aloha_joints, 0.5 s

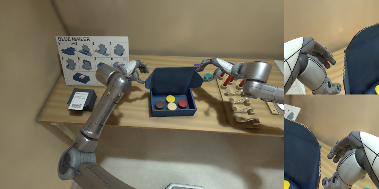R joints 69 44 -69 106 41 -38 77, 697 51 185, 5 53 -84, 88 38 29, 45, tips 14 20 134, 25 82 135, 6 82 135, -12 82 132. L joints 22 57 -2 113 72 -59 28, 661 348 183, 18 -50 -84, -95 15 -29, 45, tips 14 -20 134, 25 -81 135, 6 -81 136, -11 -82 132. Torso joints 597. Base. Camera 139 299 743, 58 7 -81, 10 -99 -1
[0.392, 0.995, -0.044, 1.971, 1.251, -1.038, 0.480, 0.43, 0.014, -0.020, 0.134, 0.025, -0.081, 0.135, 0.006, -0.081, 0.136, -0.011, -0.082, 0.132, 1.209, 0.768, -1.206, 1.853, 0.718, -0.656, 1.337, 0.44, 0.014, 0.020, 0.134, 0.025, 0.082, 0.135, 0.006, 0.082, 0.135, -0.012, 0.082, 0.132, 0.597, 0.000, 0.000, 0.000]

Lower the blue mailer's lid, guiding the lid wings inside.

[0.400, 0.989, -0.054, 1.970, 1.240, -1.038, 0.488, 0.43, 0.013, -0.020, 0.134, 0.025, -0.081, 0.136, 0.006, -0.081, 0.135, -0.011, -0.083, 0.132, 1.223, 0.757, -1.224, 1.841, 0.705, -0.649, 1.357, 0.44, 0.013, 0.020, 0.134, 0.025, 0.081, 0.135, 0.006, 0.082, 0.135, -0.012, 0.083, 0.132, 0.597, 0.000, 0.000, 0.000]
